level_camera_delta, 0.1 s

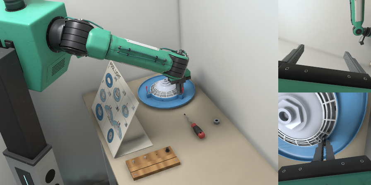R 97 1155 1609, 0 100 -1, 93 0 36, 7. L -298 796 1609, 95 -27 14, 27 96 2, 110. Base. Camera 1202, -6 58 81, 99 10 0

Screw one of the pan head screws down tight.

R500500501501495499506 L500500500 B500500500
